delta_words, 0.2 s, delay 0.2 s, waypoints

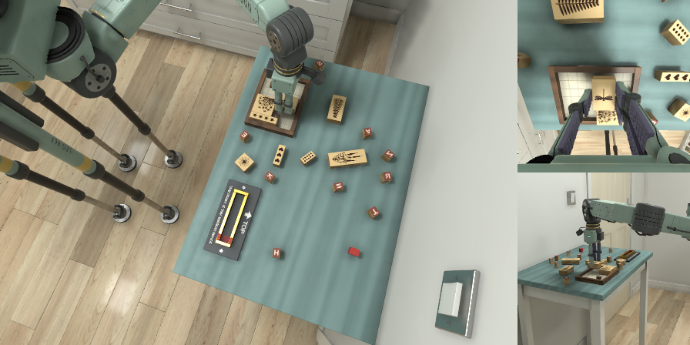R 28 764 440, 0 100 0, -31 -1 -95, 36. Base. Camera 832, -6 95 30, 100 6 0

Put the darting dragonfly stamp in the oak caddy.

R left 1 down 14 near 1 tipaway 0 close 8 B499500500
